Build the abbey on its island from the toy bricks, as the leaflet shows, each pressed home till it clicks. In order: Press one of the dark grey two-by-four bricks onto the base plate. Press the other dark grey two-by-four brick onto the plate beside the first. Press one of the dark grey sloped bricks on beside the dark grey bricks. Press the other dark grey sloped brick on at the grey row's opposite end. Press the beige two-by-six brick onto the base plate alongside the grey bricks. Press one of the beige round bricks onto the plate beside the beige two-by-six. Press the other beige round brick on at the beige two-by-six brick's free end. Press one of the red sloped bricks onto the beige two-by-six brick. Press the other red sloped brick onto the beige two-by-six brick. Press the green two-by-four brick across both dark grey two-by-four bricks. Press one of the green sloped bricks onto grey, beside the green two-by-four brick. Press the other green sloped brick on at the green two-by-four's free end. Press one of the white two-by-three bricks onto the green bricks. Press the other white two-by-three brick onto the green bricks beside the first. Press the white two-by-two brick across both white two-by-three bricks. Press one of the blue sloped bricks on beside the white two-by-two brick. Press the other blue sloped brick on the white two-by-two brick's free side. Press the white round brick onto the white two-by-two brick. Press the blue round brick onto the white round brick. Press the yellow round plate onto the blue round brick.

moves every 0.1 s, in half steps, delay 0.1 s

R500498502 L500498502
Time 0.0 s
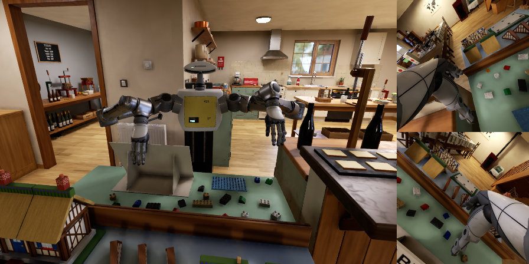C518 R437598464500600500504500400103t509490633i525612635m507613635r489613631e368570538 L584579472500600500496500600104t509510633i525388635m507387635r489387631e646562552

R500482502
R500460502
R497434505
R494416509
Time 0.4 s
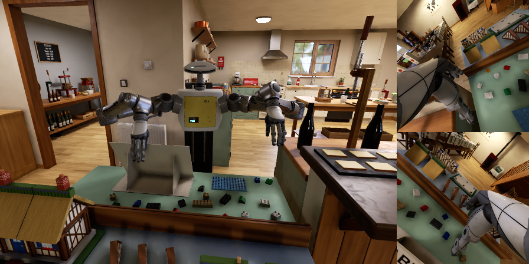C518 R437593464500600500504500400103t509490633i525612635m507613635r489613631e368568538 L584579472500600500496500600104t509510633i525388635m507387635r489387631e645562552

R481410524
R462416545
R448430566e464466551
R438448583e454466575
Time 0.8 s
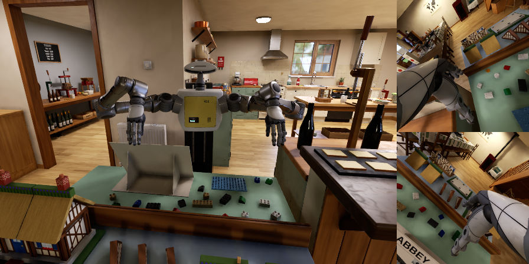C518 R432575470500600500504500400103t509490633i525612635m507613635r489613631e366558540 L584579472500600500496500600104t509510633i525388635m507387635r489387631e645562552

R433466592e449464597
R434478594
R445488581
R460496564
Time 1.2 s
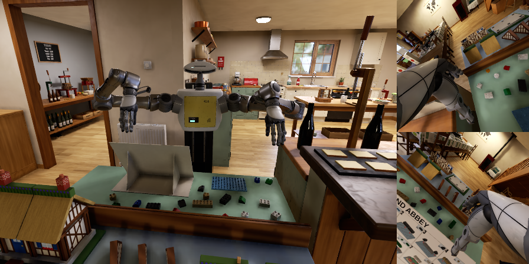C518 R419568488500600499504499400103t509490633i525612635m507613635r489613631e355550561 L584579472500600500496500600104t509510633i525388635m507387635r489387631e645562552

R472498551e485448587
R477498546e492454577
R480498541e493488553
R481500537e490532522
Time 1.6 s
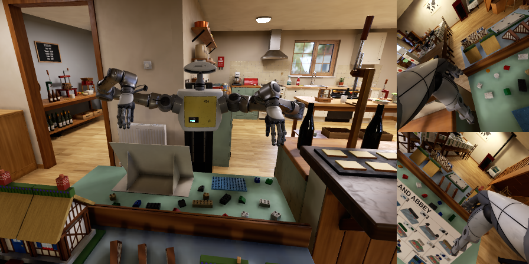C518 R413568499500600500504500400103t509490633i525612635m507613635r489613631e351539581 L584579472500600500496500600104t509510633i525388635m507387635r489387631e645562552

R485500524e492532510
Re498508502
R501498504
hold
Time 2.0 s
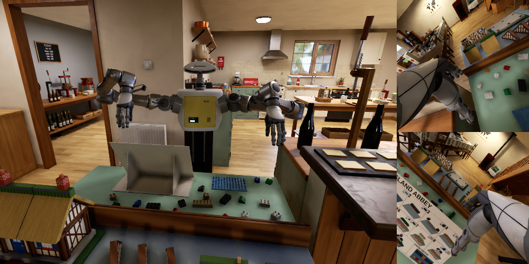C518 R411568502500600500504500400103t509490633i525612635m507613635r489613631e350545584 L584579472500600500496500600104t509510633i525388635m507387635r489387631e645562552

hold
hold
R499498504
R499498506
hold
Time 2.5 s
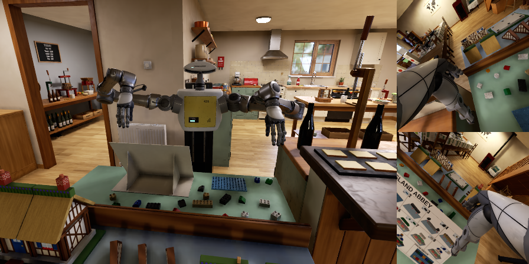C518 R411568503500600500504500400103t509490633i525612635m507613635r489613631e350544584 L584579472500600500496500600104t509510633i525388635m507387635r489387631e645562552

hold
hold
B502498498
B510491493
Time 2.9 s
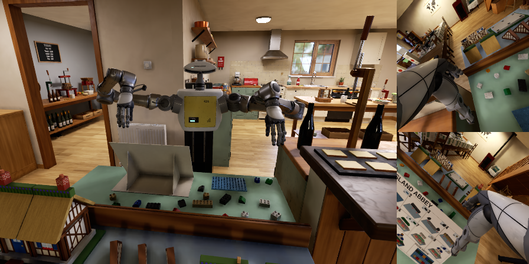C518 R411568503500600500504500400103t509490633i525612635m507613635r489613631e350545584 L584579472500600500496500600104t509510633i525388635m507387635r489387631e645562552

B520481485
B530472477
B538464470
B542460467
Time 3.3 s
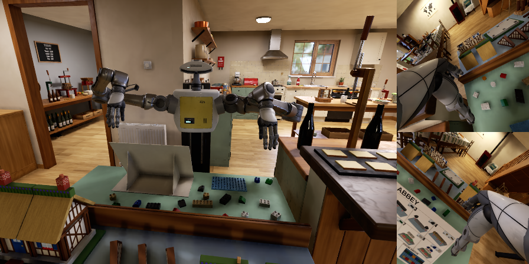C518 R397567498500600500499500400103t509490633i525612635m507613635r489613631e342545583 L568579458500600500501500600104t509510633i525388635m507387635r489387631e635563538

B543459467
B540462469
B533468473
B524477480
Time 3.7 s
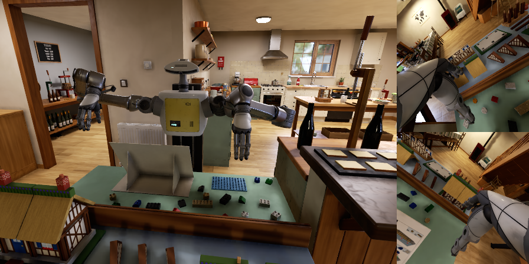C518 R368568490500600500489500401103t509490633i525612635m507613635r489613631e322545580 L535579434500600500511499599104t509510633i525388635m507387635r489387631e611562508

B514488489
hold
hold
hold
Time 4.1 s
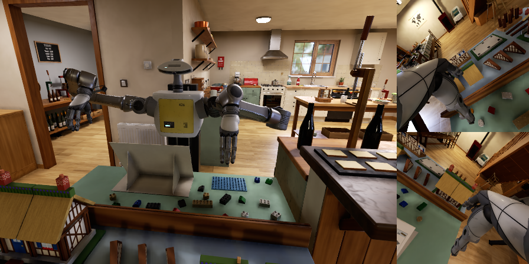C518 R361568489500600500486500401103t509490633i525612635m507613635r489613631e315545580 L526579428500600500514500599104t509510633i525388635m507387635r489387631e601562497

hold
hold
hold
hold
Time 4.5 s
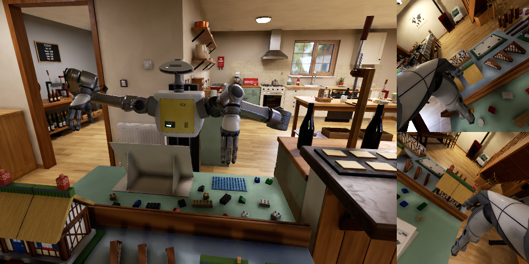C518 R361568489500600500486500401103t509490633i525612635m507613635r489613631e315545580 L526579428500600500514500599104t509510633i525388635m507387635r489387631e600562496

hold
hold
hold
hold
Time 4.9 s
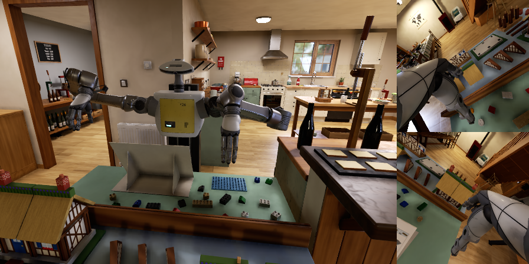C518 R361568489500600500486500401103t509490633i525612635m507613635r489613631e315545580 L526579429500600500514500599104t509510633i525388635m507387635r489387631e600562496

Li499500500m500507500r500502500
Li496500500m499528494r499521500
Li493500500m499554474r499555485
Li493500500m500555451r500563458
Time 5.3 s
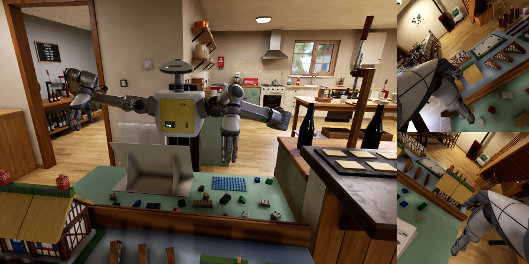C518 R361568489500600500486500401103t509490633i525612635m507613635r489613631e315545580 L526579428500600500514500599097t509510633i522387635m506407632r488401632e600562496

Lr501544444
Lr502516457
Lm501503492
Lm501501494r501500494
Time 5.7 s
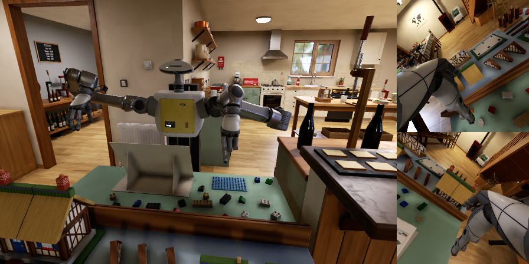C518 R361568489500600500486500401103t509490633i525612635m507613635r489613631e315545580 L526579428500600500514500599074t509510633i517388634m506453586r489457575e600562496

Lm500500495
L496502503500504500500t501495501i500508502
L487510507500508500500t501491501i499512502
L469522510500520500500t502489501i500514501
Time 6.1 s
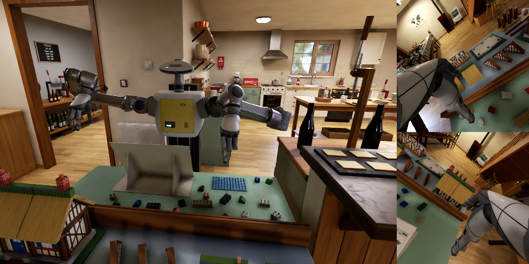C518 R361568489500600500486500401103t509490633i525612635m507613635r489613631e315545580 L525579429500600500515500599068t509507634i517392635m506453580r490457572e600562496

L450536517500538500500t502490500i500511500
L435550520500556500500t501491500i500509500
L425558522500570502500t502491500i500509500
L423560522500580502500t502490500i500510500
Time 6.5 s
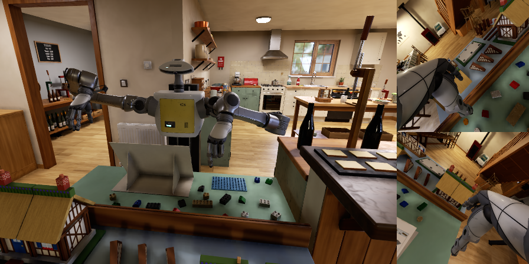C518 R361568489500600500486500401103t509490633i525612635m507613635r489613631e315545580 L514588432501600500545499589048t511494634i516407636m506453580r490457572e599568495

L427556521498586502500t502490500i500503500
L431552521498586502500t501498500i500503500
L435550520500584502500t501498500
L437548519500584502500t500499500
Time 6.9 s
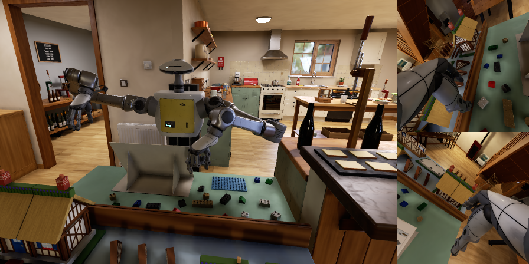C518 R361568489500600500486500401103t509490633i525612635m507613635r489613631e315545580 L498600436501600500589499546036t513486634i516414636m506453580r490457572e593576491

L439546519500584502500
L439546519500586502500t500502500i500501500
L439544519500586500500t500496499i500507499m500500499r500500499
L439544519500584500500t500500499i500501500m501500500
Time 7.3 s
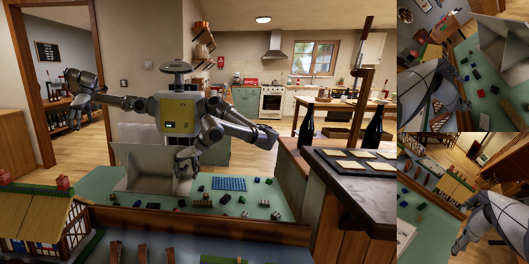C518 R361568489500600500486500401103t509490633i525612635m507613635r489613631e315545580 L485611440500600500599500485035t513485634i516415636m506453580r490457572e581581482

L438544517500584500500t500499500i500501500
L437548519500586500500t500500501i500497500
L437550519500584500500r500500501
L433554520498584500500t500499500m499500500
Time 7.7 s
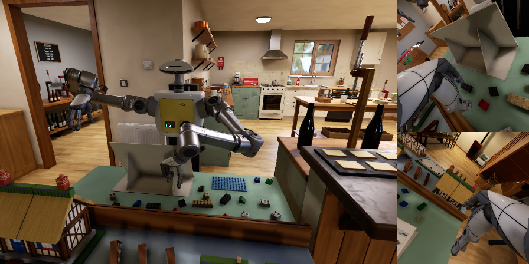C518 R361568489500600500486500401103t509490633i525612635m507613635r489613631e315545580 L471621444500600501572500430033t513484634i516417636m507453580r490457571e560585472

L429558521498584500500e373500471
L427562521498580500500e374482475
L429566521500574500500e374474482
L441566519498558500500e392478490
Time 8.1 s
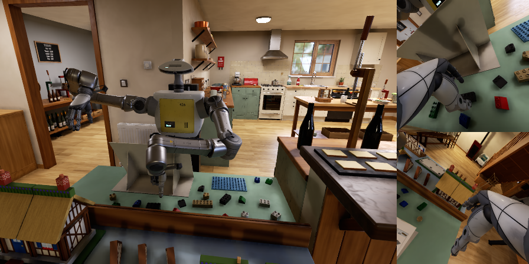C518 R361568489500600500486500401103t509490633i525612635m507613635r489613631e315545580 L456634448500600501519501402032t513483634i516416635m506453580r490457572e534585466

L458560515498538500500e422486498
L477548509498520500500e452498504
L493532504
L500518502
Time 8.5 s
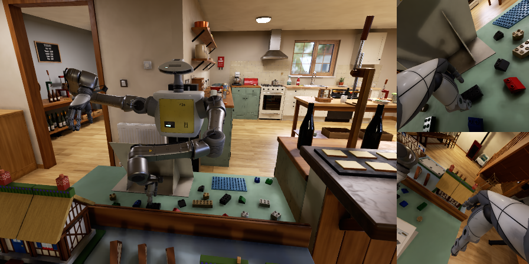C518 R361568489500600500486500401103t509490633i525612635m507613635r489613631e315545580 L447646451501600501494501400032t513483634i516416635m506453580r490457572e517582466

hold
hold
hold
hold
